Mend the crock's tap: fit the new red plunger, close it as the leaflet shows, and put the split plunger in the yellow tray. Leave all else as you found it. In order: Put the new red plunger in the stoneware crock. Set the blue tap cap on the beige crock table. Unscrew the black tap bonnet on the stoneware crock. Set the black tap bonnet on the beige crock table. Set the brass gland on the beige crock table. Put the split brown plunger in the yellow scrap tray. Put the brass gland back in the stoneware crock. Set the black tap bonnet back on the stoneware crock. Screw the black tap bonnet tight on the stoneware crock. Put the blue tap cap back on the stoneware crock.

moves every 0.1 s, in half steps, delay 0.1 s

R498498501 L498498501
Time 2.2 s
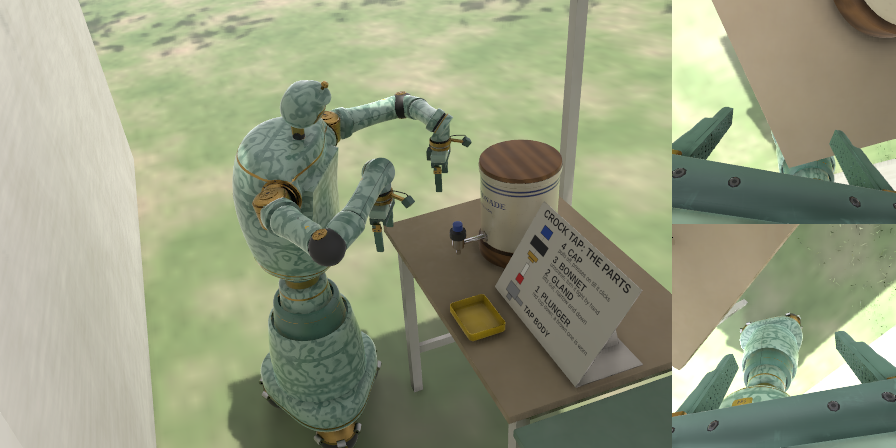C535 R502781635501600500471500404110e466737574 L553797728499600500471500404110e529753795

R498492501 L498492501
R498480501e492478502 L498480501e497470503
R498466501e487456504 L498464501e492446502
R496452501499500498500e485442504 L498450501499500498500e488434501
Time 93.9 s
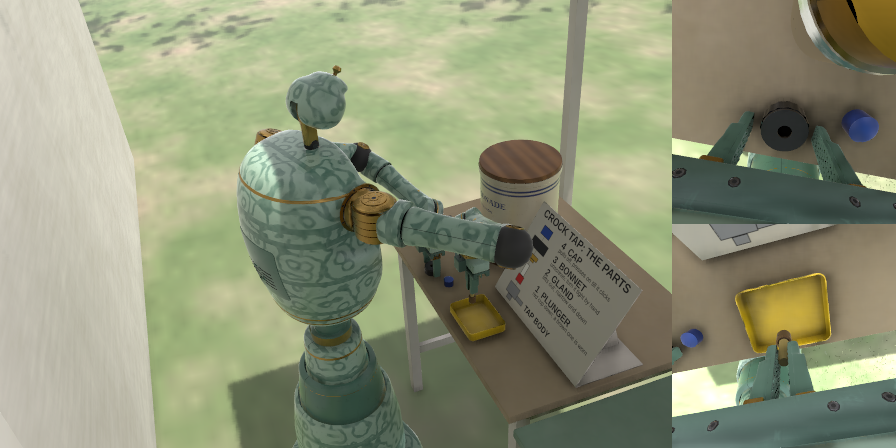C535 R558806597500600500529500404010e568720533 L535833657499600500529500404066e487750705

hold
hold
L500496500500500500471
hold
hold
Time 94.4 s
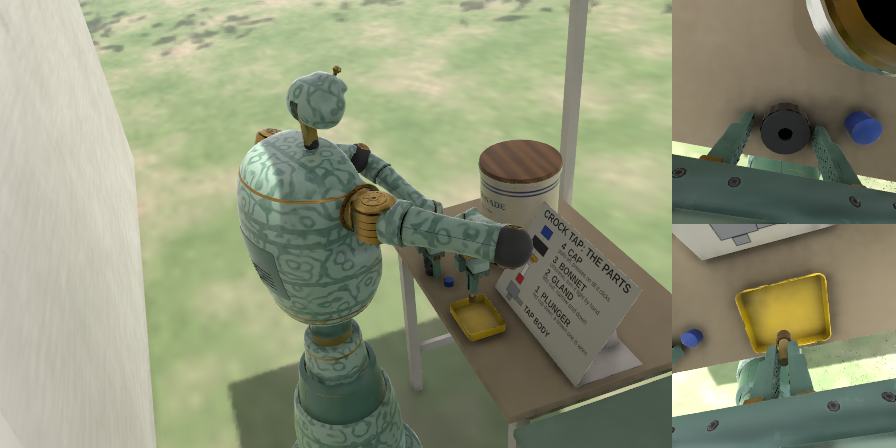C535 R558806597500600500529500404010e568720533 L535834657499600500529500404049e487751705

hold
L498484499
L498460499
L498432501500490500500
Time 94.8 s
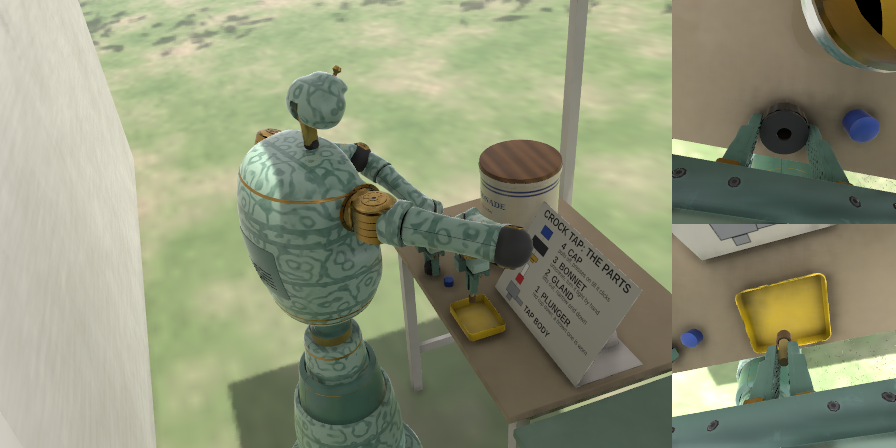C535 R558806597500600500529500404010e568720533 L534830657500600500529500404049e487749706

L498410501500474500500
L500394500500460500500
L499386498501450502500
L506386500501438502500
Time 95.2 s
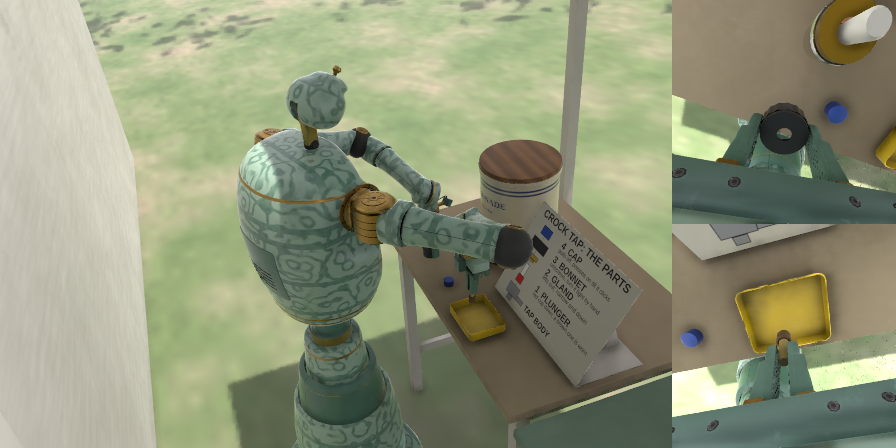C535 R558806597500600500529500404010e568720533 L534810657500600500552500414049e489736711

L520390505500428500500
L542408511498420501500
L567436519498414501500
L581464523500412500500
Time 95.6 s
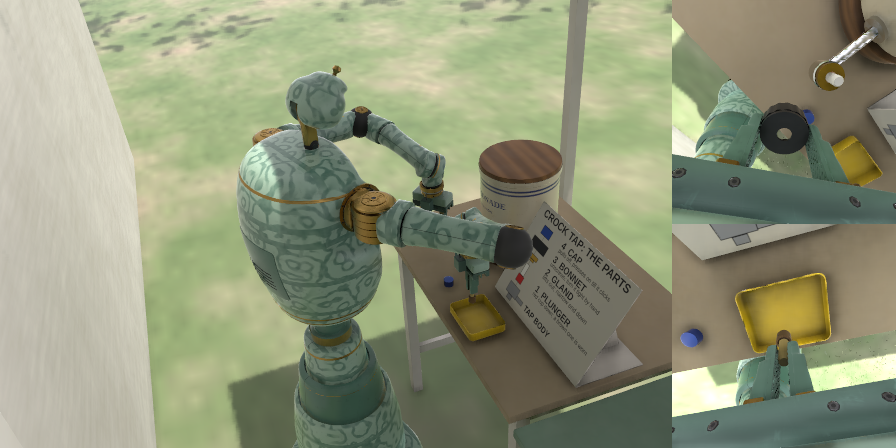C535 R558806597500600500529500404010e568719533 L543792659500600500589500455049e493721710

L579486522500418500500
L559506519499436498500
L534520511501456498500
L514522505501476498500
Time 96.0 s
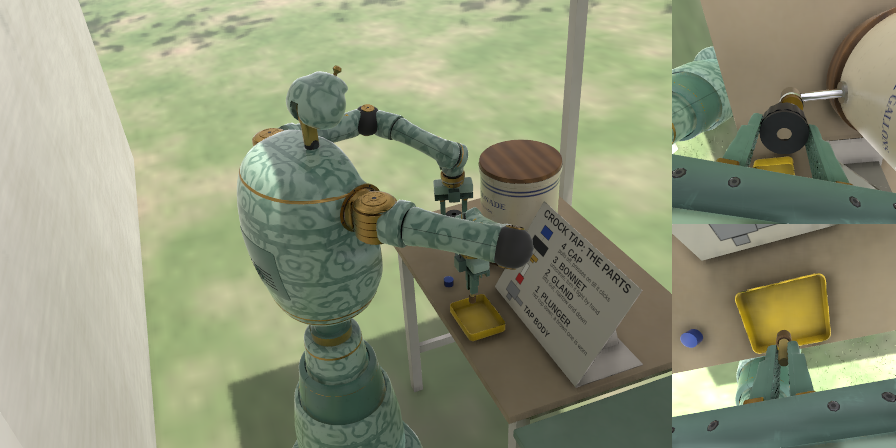C535 R558806597500600500529500404010e568720533 L555793663499600500600501501049e498720703

hold
L500502500499498498500
hold
hold
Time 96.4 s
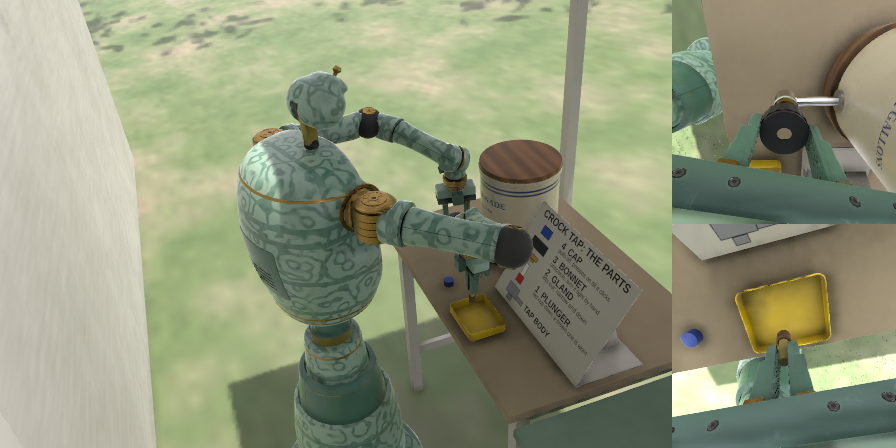C535 R558806597500600500529500404010e568719533 L556794663500600500600500506049e498721703

hold
L501500498
L503502497
L502506499
L500508500
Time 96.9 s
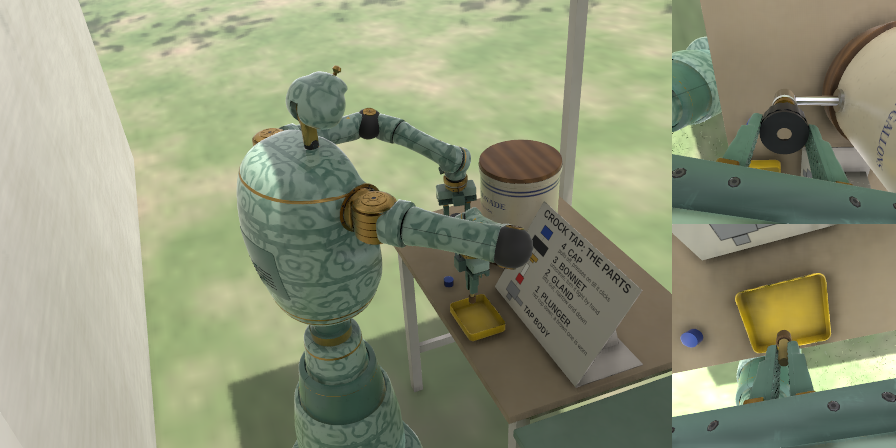C535 R558806597500600500529500404010e568720533 L557795663500600500600500505049e498722702

L498508501
L500508500
L500508500
L500508500
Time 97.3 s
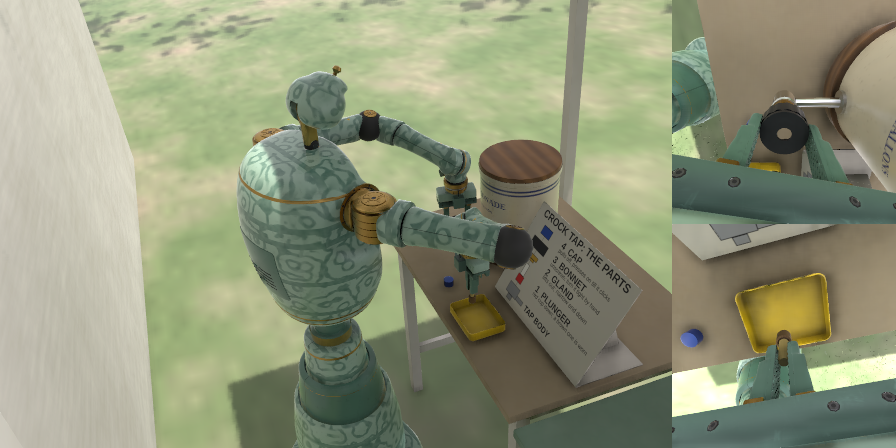C535 R558806597500600500529500404010e568720533 L557798663500600500600500505049e498723702

L498508501
L498508501
L498508501
L500508500
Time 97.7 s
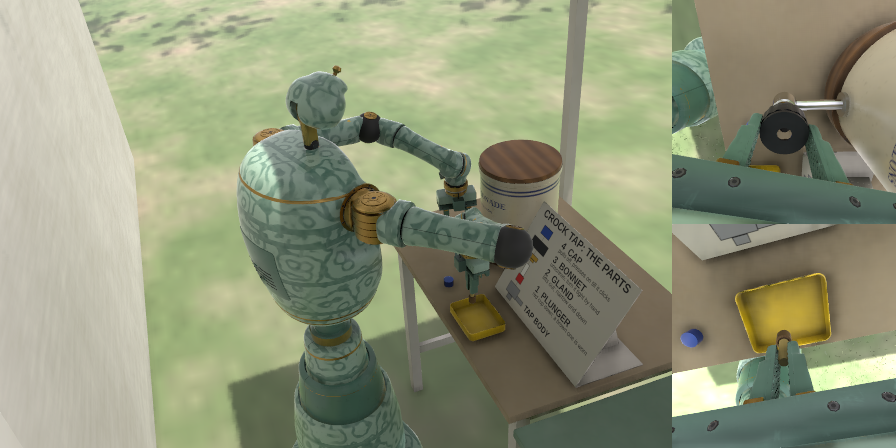C535 R558806597500600500529500404010e568720533 L557800663500600500600500505049e498725702

L499508498
L499508498
L498510501
L498510501
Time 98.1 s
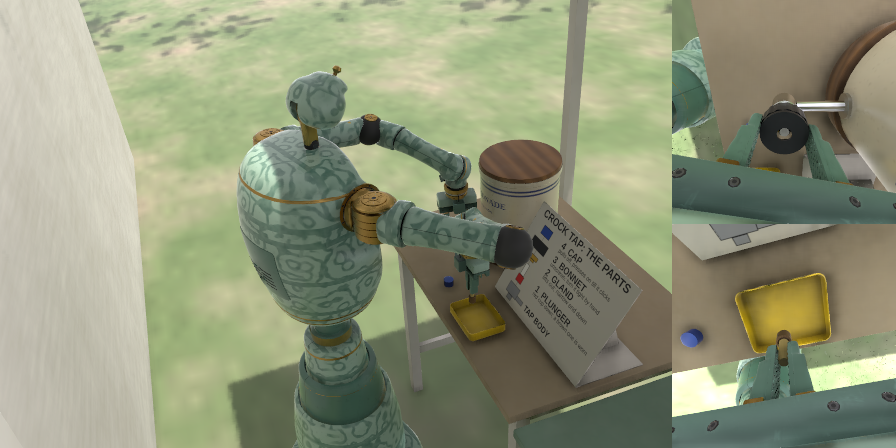C535 R558806597500600500529500404010e568720533 L557802663500600500600500505049e498726701

L498508501
L500508500
L500508500
L500508500
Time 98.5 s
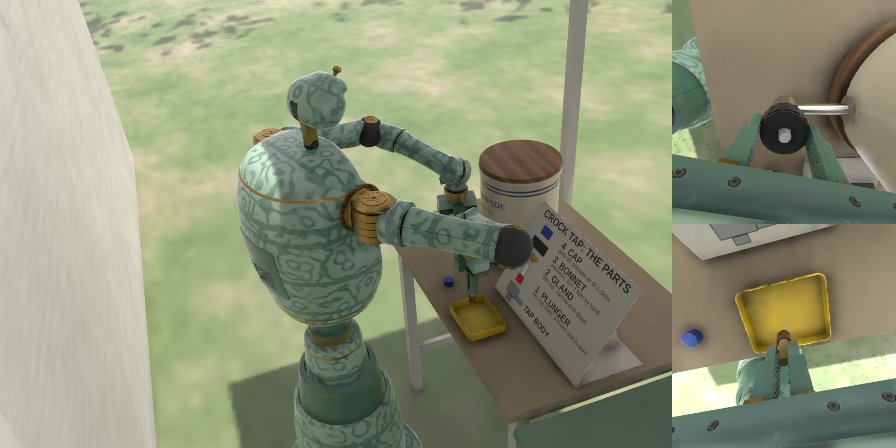C535 R558806597500600500529500404010e568720533 L557805663500600500600500505049e498728701

L498506499
L498504499
L498502499
L498496499
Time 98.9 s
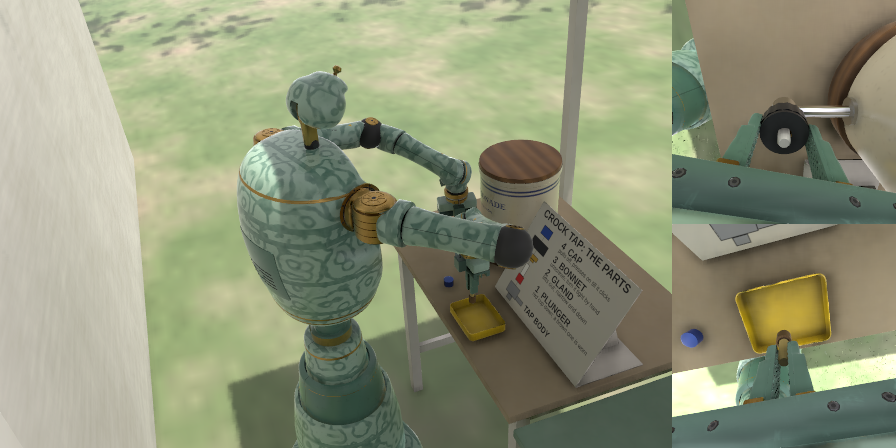C535 R558806598500600500529500404010e568719533 L557806663500600500600500505049e498729700

hold
hold
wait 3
L498496499500502500500
L498498499498512501500
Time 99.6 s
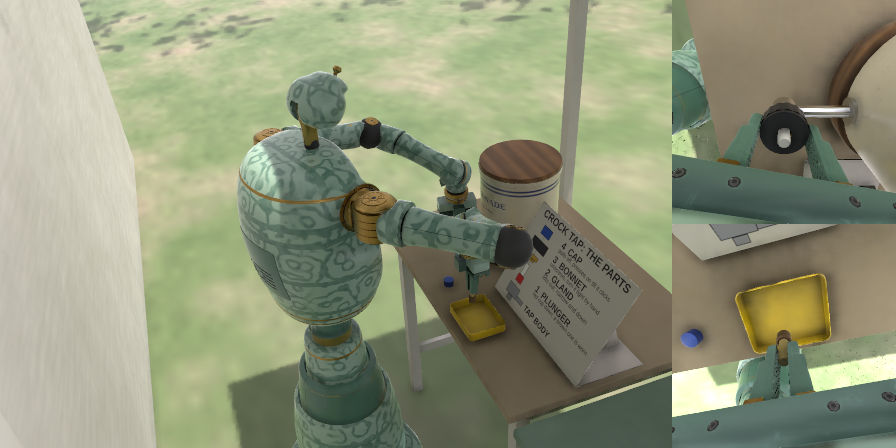C535 R558806598500600500529500404010e568720533 L557806663500600500600500505049e498728701

L498498499500550500500
L498498499500590500500
L498498499500610500500
L498498499500616500500
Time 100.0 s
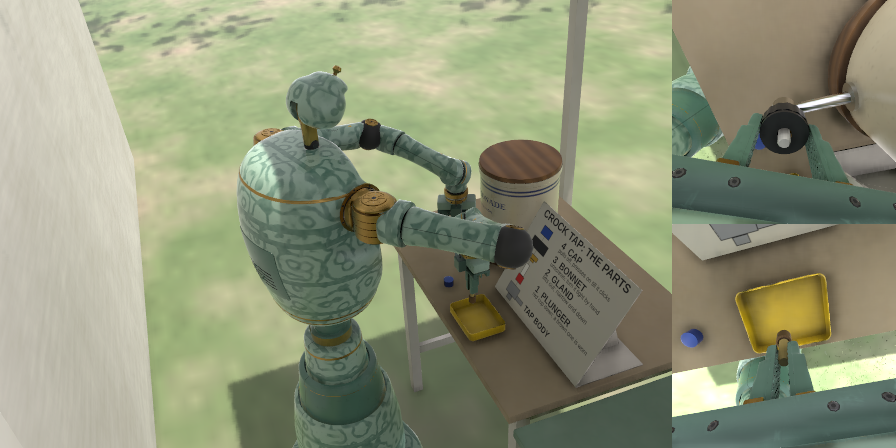C535 R558806598500600500529500404010e568720533 L557806663500600500593500463049e497731701

L498498501500616500500
L498498501500616500500
L498498501502616499500
L498498501502616499500
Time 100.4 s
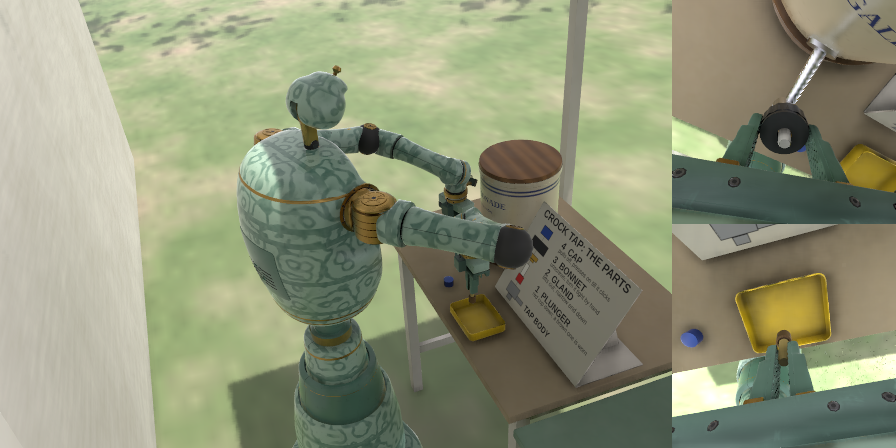C535 R558806597500600500529500404010e568720533 L556806663500600499545500410049e496734701

L498498501502616499500
L498498501502616499500
L498498501502616499500
L500498500502616499500
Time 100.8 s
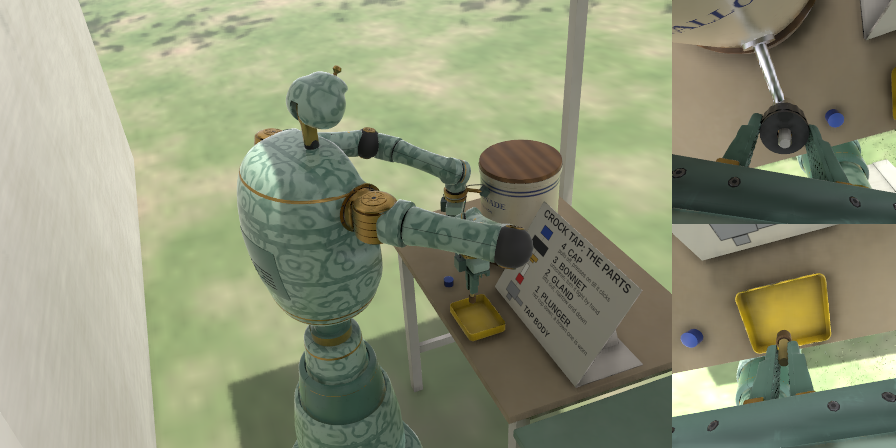C535 R558806597500600500529500404010e568720533 L556806664500600499454499411049e495738701

L500498500502616499500
L500498500502616499500
L500498500501616498500
L500498500501608498500
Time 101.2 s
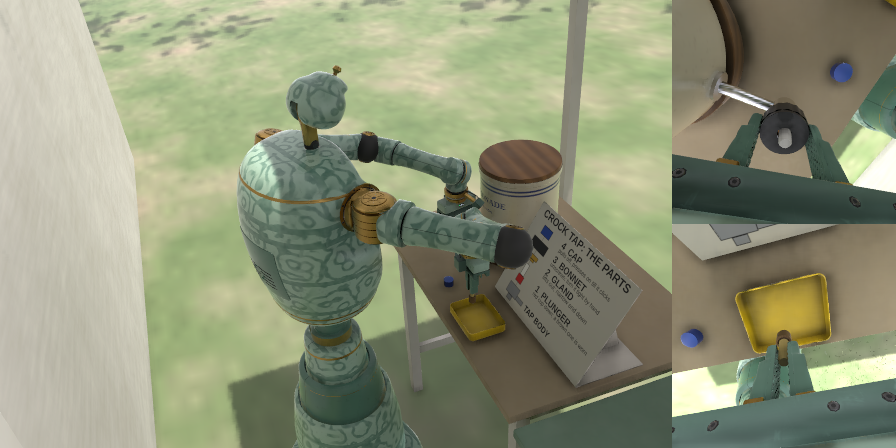C535 R558806597500600500529500404010e568720533 L557806664499600499403499474049e495741700

L500498500501570498500
hold
L498498499501504498500
hold
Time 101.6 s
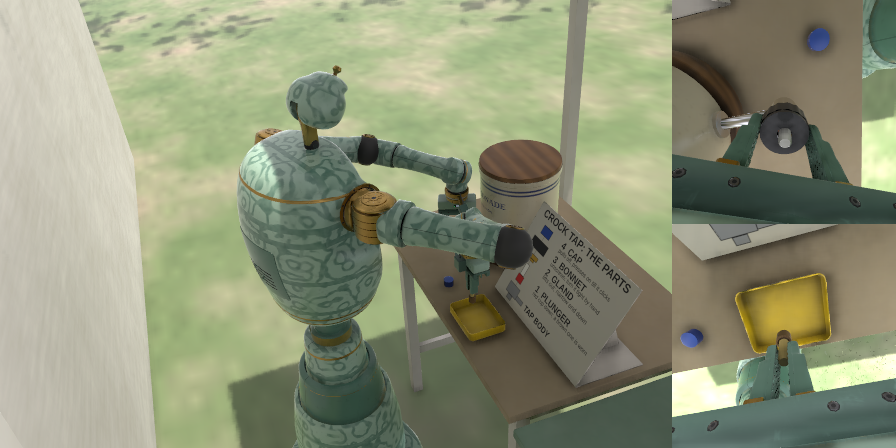C535 R558806597500600500529500404010e568719533 L557806664499600499401499515049e494742700

L498498499499500498512
L498498501499498498500
L500498500501488498500
L500498500502450499500
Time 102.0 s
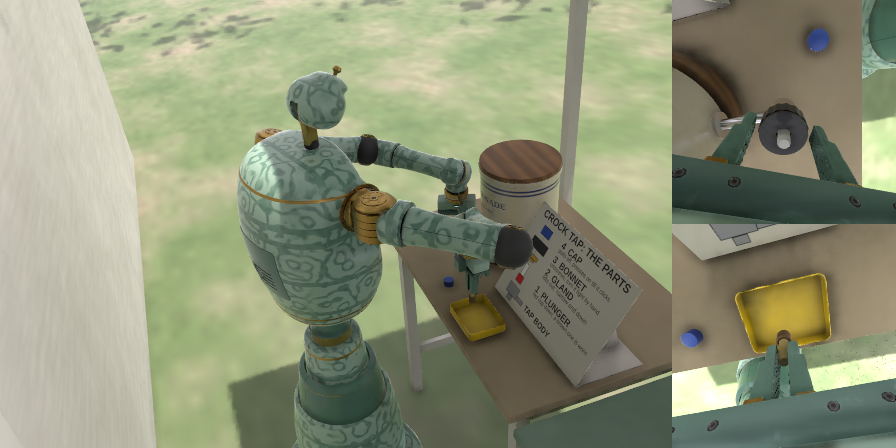C535 R558806597500600500529500404010e568720533 L556806664500600500401500514061e494742700

L500496500500410500500e504488501
L500496500500388500500
L498496501500384500500
L498498499500384500500
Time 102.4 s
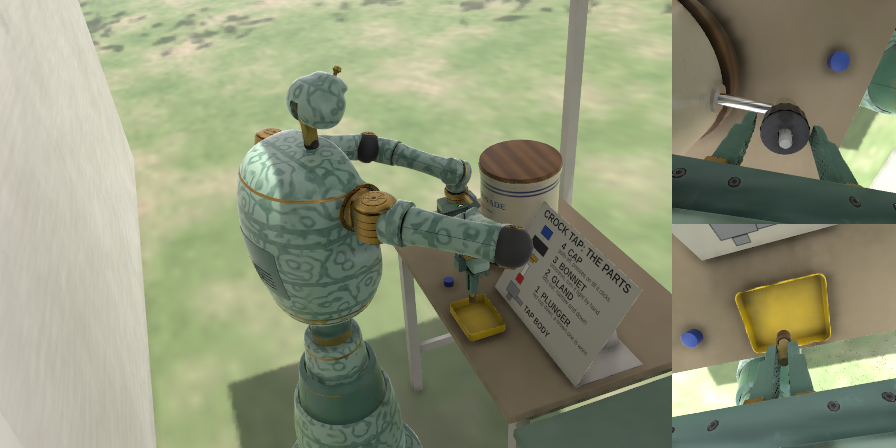C535 R558806597500600500529500404010e568719533 L557806664500600500412500453061e495739700

L499498498499384498500
L499496498498384499500
L498496501498386501500
L498496501498384501500
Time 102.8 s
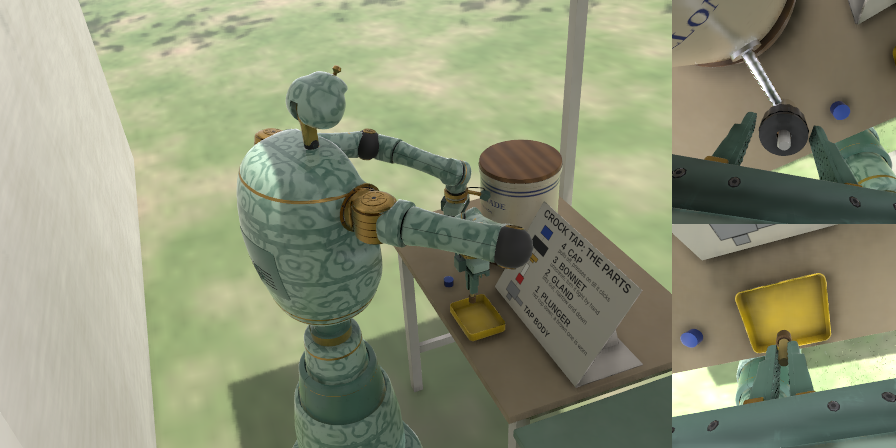C535 R558806597500600500529500404010e568719533 L557806664500600500475500403061e496737701

L499498498500384500500
L499498498500384500500e506482498
L499496498500384500500
L498496501500384500500
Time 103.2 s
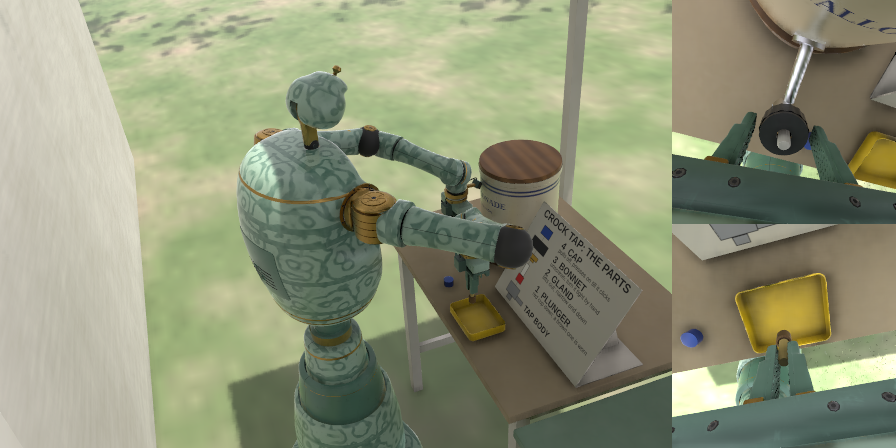C535 R558806597500600500529500404010e568719533 L557806663500600500546500411061e496734701

L498496501498386501500
L498498499498384499500
L499496498500392500500
L500496500500430500500
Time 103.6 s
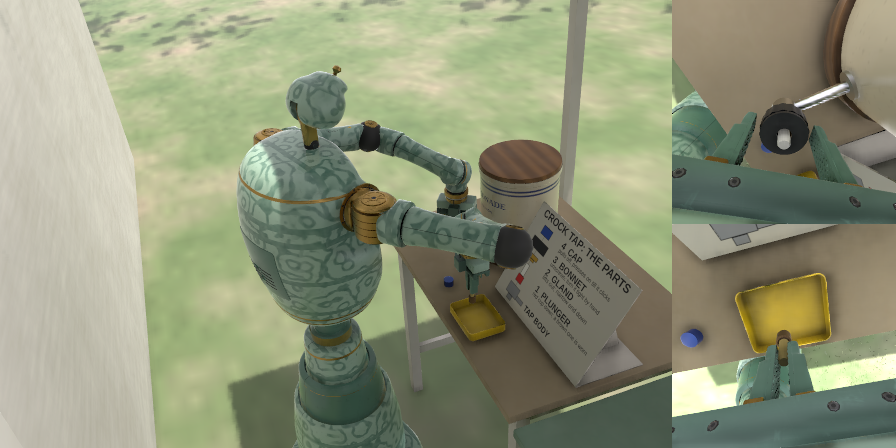C535 R558806597500600500529500404010e568719533 L556806663500600500599500484061e498730701

hold
L498498501500496500500
hold
hold
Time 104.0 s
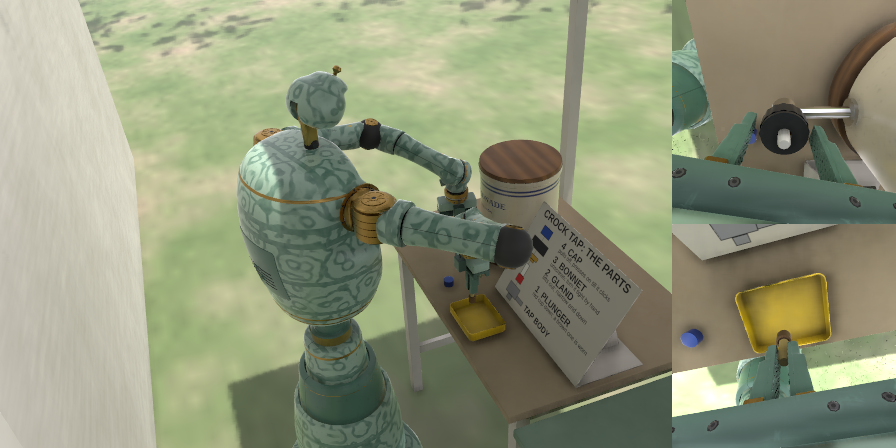C535 R558806597500600500529500404010e568719533 L557806664499600500600501505061e498729701

L499498498500502500476
L499498498499512498500
L498496499500550500500
L498496499500590500500
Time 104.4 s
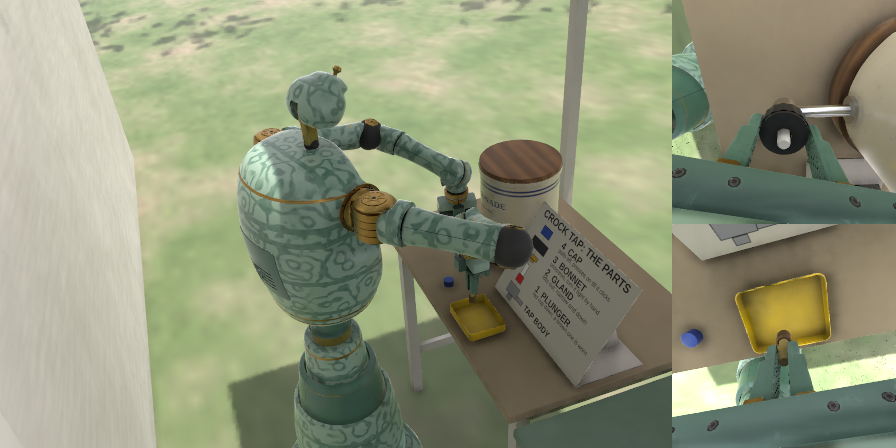C535 R558806598500600500529500404010e568719533 L557806663499600500600501491048e498730701

L498496499499612498500
L499496498500616500500
L499496498500614500500
L499496498500616500500
